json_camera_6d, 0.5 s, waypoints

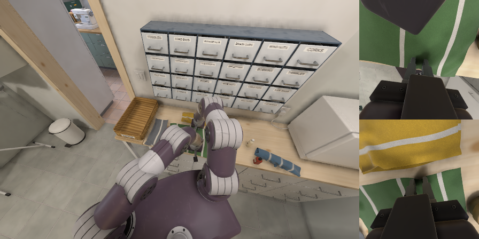R 142 70 980, 6 40 91, 97 17 -14, 20. L 102 222 861, 4 48 87, 97 17 -14, 20. Base. Head -20 52. Camera 828, 0 -62 -78
{"right": {"position": [0.142, 0.070, 0.980], "rotation": [0.216, -0.899, 0.382, 0.975, 0.175, -0.140], "gripper": 0.020}, "left": {"position": [0.102, 0.222, 0.861], "rotation": [0.219, -0.857, 0.466, 0.975, 0.173, -0.140], "gripper": 0.020}, "base": [0.000, 0.000, 0.000], "head": [-0.350, 0.899]}

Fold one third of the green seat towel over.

{"right": {"position": [0.135, 0.071, 0.983], "rotation": [0.216, -0.898, 0.383, 0.975, 0.175, -0.140], "gripper": 0.010}, "left": {"position": [0.096, 0.223, 0.864], "rotation": [0.219, -0.856, 0.468, 0.975, 0.173, -0.139], "gripper": 0.010}, "base": [0.000, 0.000, 0.000], "head": [-0.350, 0.899]}
